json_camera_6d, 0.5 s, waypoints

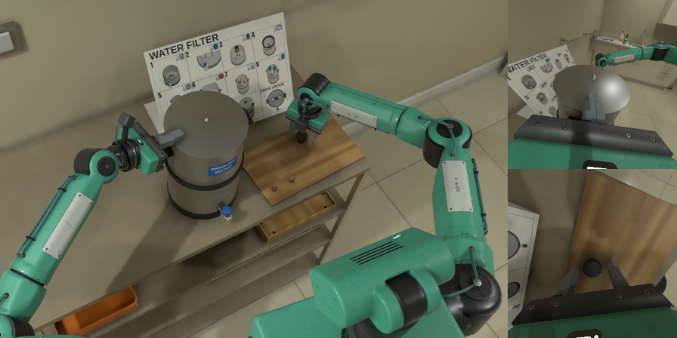R 141 -96 1684, -9 54 84, 87 46 -20, 54. L -173 -75 1288, 69 -33 64, 65 68 -35, 0. Base. Camera 1374, 10 -54 -84
{"right": {"position": [0.141, -0.096, 1.684], "rotation": [0.491, -0.709, 0.507, 0.866, 0.460, -0.196], "gripper": 0.054}, "left": {"position": [-0.173, -0.075, 1.288], "rotation": [0.318, -0.661, -0.680, 0.647, 0.675, -0.354], "gripper": 0.000}, "base": [0.000, 0.000, 0.000]}

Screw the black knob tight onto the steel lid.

{"right": {"position": [0.141, -0.096, 1.684], "rotation": [0.491, -0.709, 0.507, 0.866, 0.460, -0.196], "gripper": 0.000}, "left": {"position": [-0.173, -0.072, 1.294], "rotation": [0.327, -0.669, -0.667, 0.645, 0.674, -0.360], "gripper": 0.000}, "base": [0.000, 0.000, 0.000]}
